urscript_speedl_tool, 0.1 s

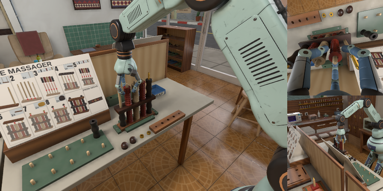R -82 327 582, -2 100 0, -100 -2 8, 40, tips 0 -28 146, 24 14 146, -24 14 146. Base. Camera 1360, -1 53 85, 100 2 0

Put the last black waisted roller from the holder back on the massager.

speedl(in_tool([0.000, 0.002, -0.140, 0.00, 0.00, 0.00]), a=5)
rq_move(183)
set_thumb([0.000, 0.000, 0.000])
set_index([0.000, 0.000, 0.000])
set_middle([0.000, 0.000, 0.000])
set_base([0.000, 0.000, 0.00])
